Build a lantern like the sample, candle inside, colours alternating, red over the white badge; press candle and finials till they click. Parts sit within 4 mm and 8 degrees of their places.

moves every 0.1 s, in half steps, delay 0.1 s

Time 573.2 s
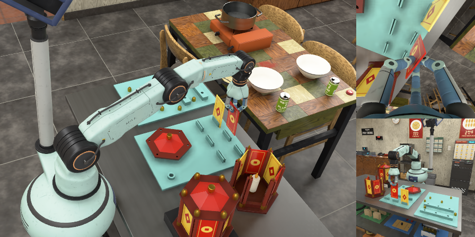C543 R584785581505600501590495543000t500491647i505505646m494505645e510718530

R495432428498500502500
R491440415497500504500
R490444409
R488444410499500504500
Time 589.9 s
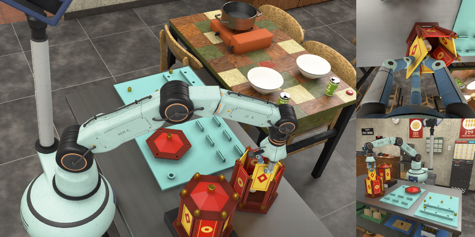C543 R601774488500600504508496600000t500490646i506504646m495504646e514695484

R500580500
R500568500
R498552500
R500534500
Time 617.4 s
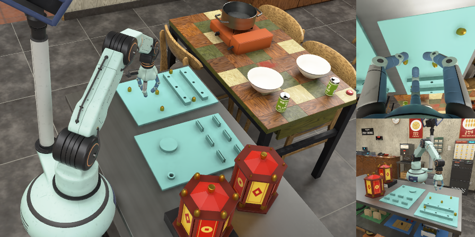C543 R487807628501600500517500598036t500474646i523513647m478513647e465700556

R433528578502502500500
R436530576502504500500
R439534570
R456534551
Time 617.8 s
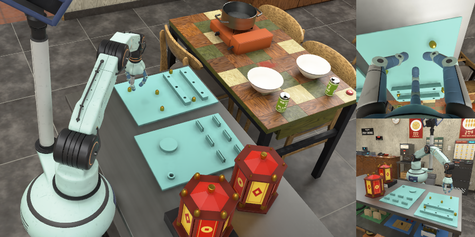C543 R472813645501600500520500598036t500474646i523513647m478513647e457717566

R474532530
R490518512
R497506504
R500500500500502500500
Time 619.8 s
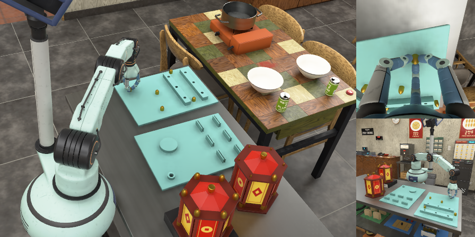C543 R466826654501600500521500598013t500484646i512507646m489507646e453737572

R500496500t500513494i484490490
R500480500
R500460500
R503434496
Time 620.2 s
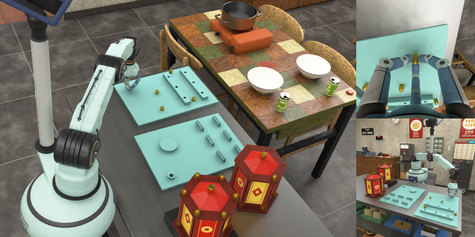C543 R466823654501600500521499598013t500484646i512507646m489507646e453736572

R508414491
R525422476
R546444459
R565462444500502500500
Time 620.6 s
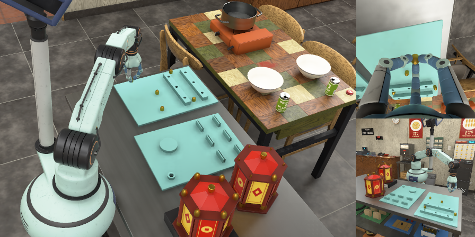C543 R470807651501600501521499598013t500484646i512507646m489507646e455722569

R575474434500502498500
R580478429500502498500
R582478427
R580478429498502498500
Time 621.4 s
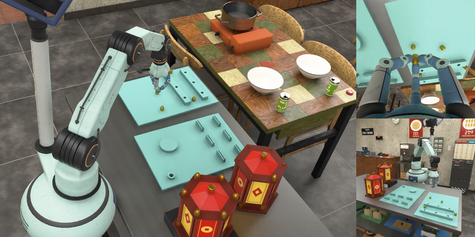C543 R505797620503600502525497597013t500484646i512507646m489507646e471695549

R582480429498502498500
R577480430498504498500
R580478429500504498500
R582480429500504498500
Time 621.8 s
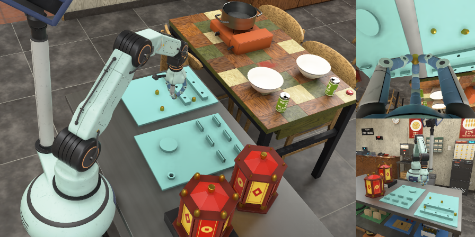C543 R522792605504600502527497596013t500484646i512507646m489507646e478688539

R582480429498504498500
R577480430498504498500
R580478429501504496500
R580480427
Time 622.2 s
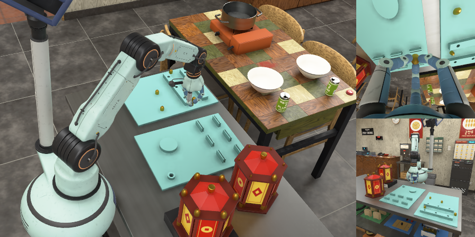C543 R541787589506600503530496595013t500484646i512507646m489507646e484685531

R579480431500504498500
R579478431
R580478429498504498500
R582480427499504496500t500513493i485489490m515490490
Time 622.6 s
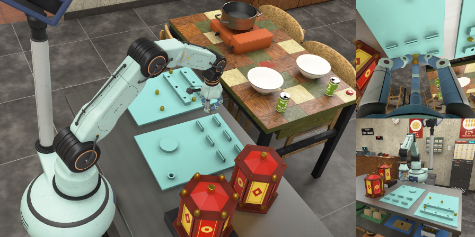C543 R559783573507600503532495595013t500484646i512507646m489507646e491684523

R582480429
R582480429500502498500
R582480429500504498500
R582480429
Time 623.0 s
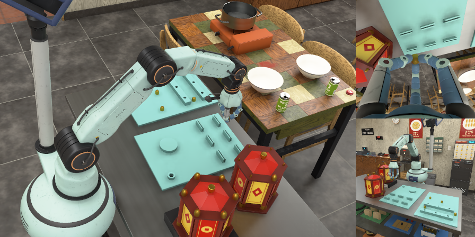C543 R577778558509600503534494594013t500484646i512507646m489506646e498687516

R580480427500504498500
R582478427501504496500
R582478429
R577482432498502498500
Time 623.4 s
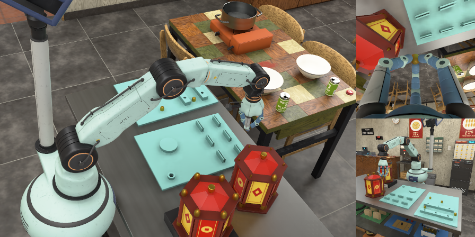C543 R595773542510599504536493593013t500484646i512507646m489506646e507694509

R572482438498502498500
R558486449
R541492465500500498500
R521496483
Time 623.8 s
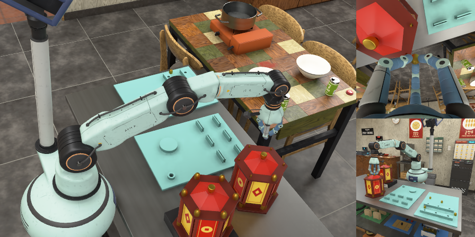C543 R609770529511599503537493593013t500484646i512507646m489506646e517707504

hold
hold
hold
hold
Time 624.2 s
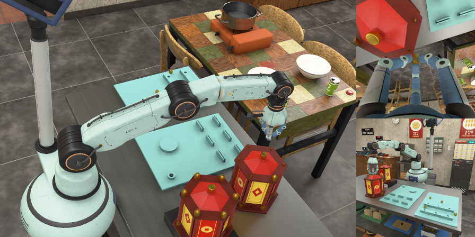C543 R610770528511599503537493593013t500484646i512507646m489506646e519710503

B500498500
B500492500
B501485500
B501478500
B501473501
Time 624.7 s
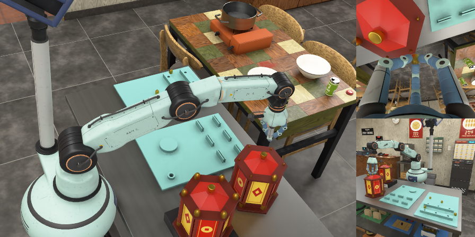C543 R612769526511599503537493593013t500484646i512507646m489506646e521710500

B501470501
B501468501
B501469500
B501473500
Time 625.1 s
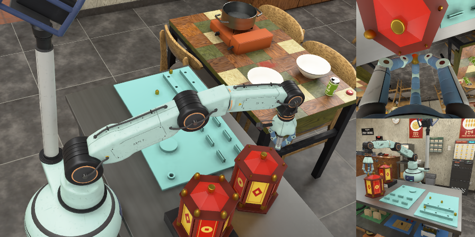C543 R619770513511599503537493593013t500484646i512507646m489506646e529710486

B501478500
B501484500
B500491500
hold
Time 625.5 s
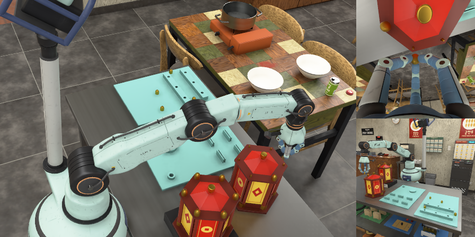C543 R623770505511599503537493593013t500484646i512507646m489506646e532710480

hold
Rt500514493m514489491
hold
hold
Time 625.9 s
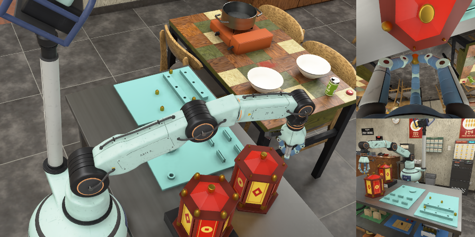C543 R623770505511599503537493593013t500484646i512507646m489506646e532710480

hold
hold
R500512500500500502500
R502524498
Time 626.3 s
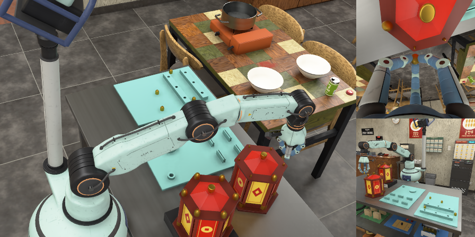C543 R623770505511599503537493593013t500484646i512507646m488506646e532710480

R502518498500500502500
R500504498
hold
hold
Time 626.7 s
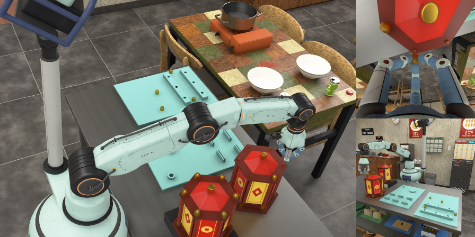C543 R623773505510599503537494593013t500484646i512507646m488506646e533712480

hold
hold
R500500502
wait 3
R496512501t500520488i477485483m522486484
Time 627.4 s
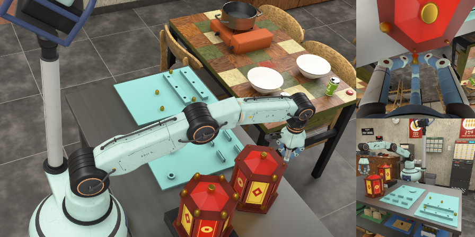C543 R623773505510599503537494593013t500484646i512507646m488506646e533712480

R494524501t500524485i473483478m527484479
R496524501
R500518500i473482478m527483479
R502518500499500504500
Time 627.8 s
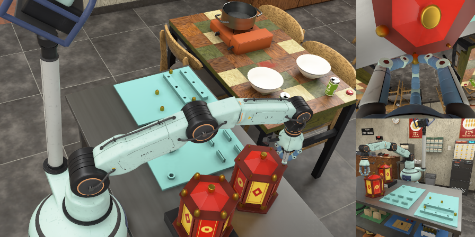C543 R623778505510599503537494593011t500485645i512507646m489506646e533711480

R502518500497500508500
R502520500497500508500
R502520500
R500518500
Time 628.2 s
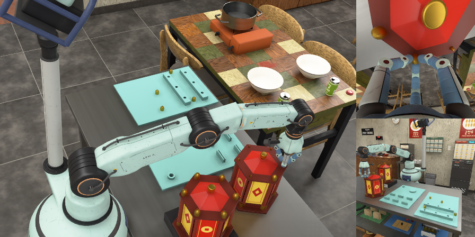C543 R623781505505600501537497593011t500485645i512507646m489506646e535718481

R500522500
hold
Rt500522487i472483478m528484477
hold
hold
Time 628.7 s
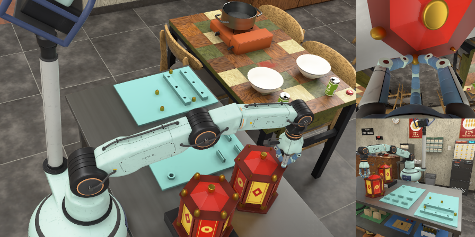C543 R623782505506600501537497593011t500485645i512507645m489507646e536719481

R502514502
R502506502
R502500500
R500496500
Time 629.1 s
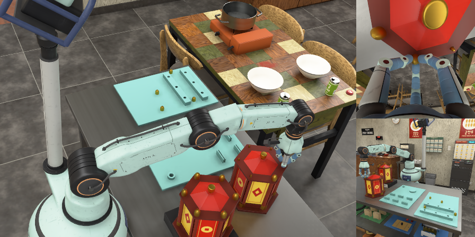C543 R623781505505600501537497593011t500485645i512507646m490507645e536720481

R500494500
hold
hold
hold
R500502500t500512494i484491490m515491490
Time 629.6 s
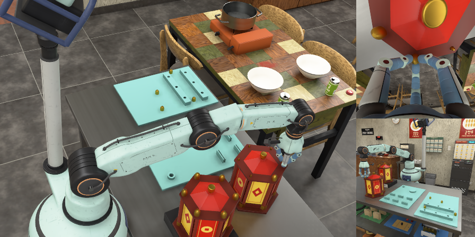C543 R623781505505600501537497593011t500485645i512507646m490507645e536720481

R500504500t500499500i499500500m501500500
Rt500498500i502501500m498501500
R500502500t500496500i503502500m497502500
Ri503502499
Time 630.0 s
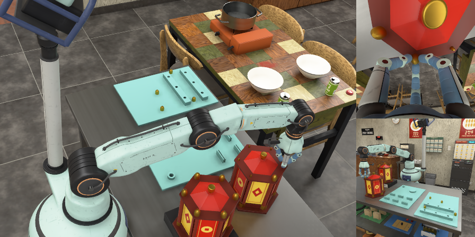C543 R623781505505600501537497593016t500482645i513508646m487508646e536719481

Rt500497500
R500498500t500495500i506503500m493504500
R500482500t500494501i508504501m491505500
R500462502501500496500t500495501
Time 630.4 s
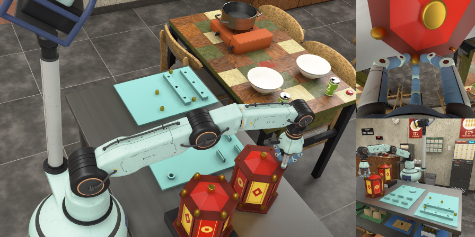C543 R623781505505600501537497593026t500477645i518511646m483510646e536719481

R495438503503500494500t500497501
R490422508503500494500
R483436525t500499500
R471456546t500499500
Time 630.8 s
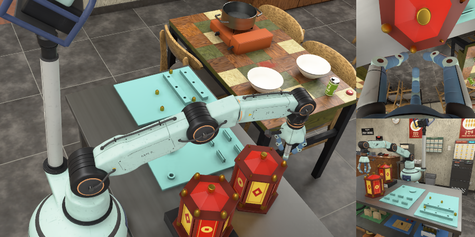C543 R622767507509600503537494593037t500474646i523514646m477514646e533713481

R460490566497500506500
R450514576496500509500
R443530581499500508500
R439532580
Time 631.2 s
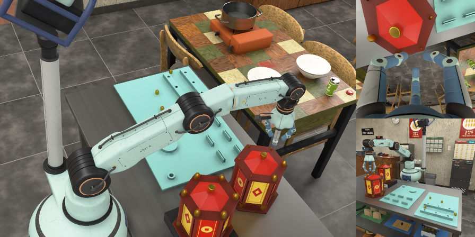C543 R612766521505600501537497593038t500473646i523514646m477514646e529708487

R435534578500500502500
R436534576
R436534574
R434534575
